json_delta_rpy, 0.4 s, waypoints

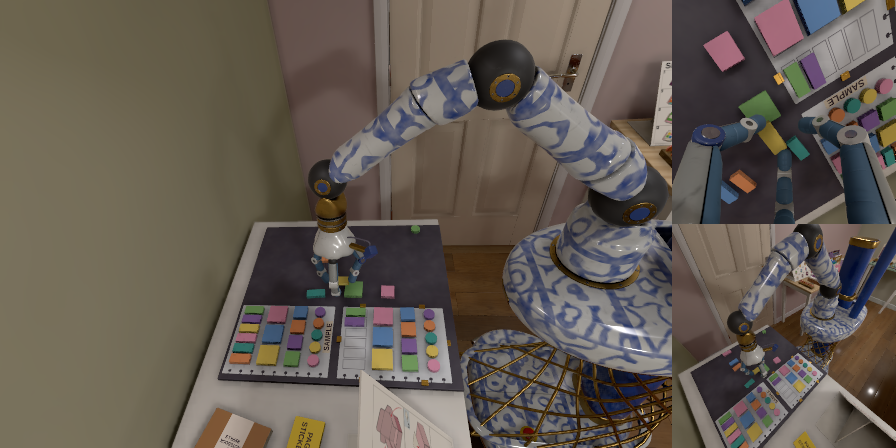R 589 44 53, 1 19 -98, 87 49 10, 44, tips 0 -32 147, 23 14 145, -26 16 147. Base. Camera 473 565 715, 14 -72 -68, -99 -9 -11

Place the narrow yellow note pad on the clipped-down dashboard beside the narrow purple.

{"arm": {"position": {"x": -29.4, "y": 82.1, "z": -4.6}, "rotation": {"roll": 0.0, "pitch": 0.1, "yaw": 0.5}, "grip": 0.28, "thumb": {"thumb_x": 0.0, "thumb_y": 2.5, "thumb_z": -1.1}, "index": {"index_x": 0.4, "index_y": 0.1, "index_z": 0.4}, "middle": {"middle_x": 1.9, "middle_y": -2.8, "middle_z": -0.8}}, "base": {"forward": 0.0, "left": 0.2, "turn_left": 0.0}}
